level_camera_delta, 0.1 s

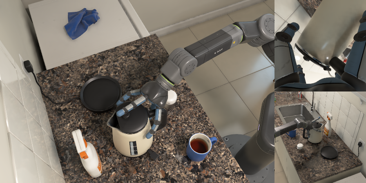R -38 806 389, -65 54 -53, 64 0 -77, 143, tips 0 -79 147, 114 0 129, 0 79 147, -113 0 130. Camera 976, -3 85 53, 100 3 0

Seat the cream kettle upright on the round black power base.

R500500500500500500489t500508500i500500500m500492500r499500499
